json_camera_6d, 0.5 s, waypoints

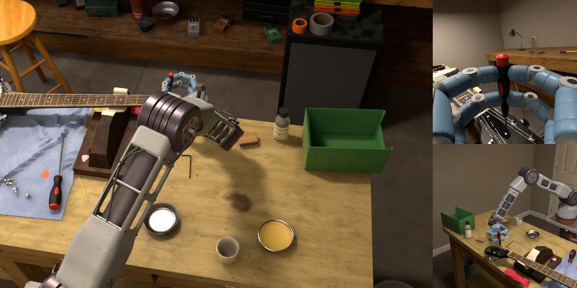R -143 -190 1443, -68 -64 34, 71 -48 52, 9, tips 18 -13 130, 18 12 130, -18 9 131, -18 -11 131. Base. Camera 1194, -2 -61 -79
{"arm": {"position": [-0.143, -0.190, 1.443], "rotation": [0.169, -0.599, -0.783, 0.709, -0.477, 0.518], "gripper": 0.009, "thumb": [0.018, -0.013, 0.130], "index": [0.018, 0.012, 0.130], "middle": [-0.018, 0.009, 0.131], "ring": [-0.018, -0.011, 0.131]}, "base": [0.000, 0.000, 0.000]}

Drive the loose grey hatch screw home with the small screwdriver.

{"arm": {"position": [-0.143, -0.188, 1.449], "rotation": [0.176, -0.599, -0.781, 0.904, -0.216, 0.369], "gripper": 0.000, "thumb": [0.018, 0.003, 0.118], "index": [0.018, -0.015, 0.108], "middle": [-0.018, -0.012, 0.116], "ring": [-0.018, 0.015, 0.110]}, "base": [0.000, 0.000, 0.000]}
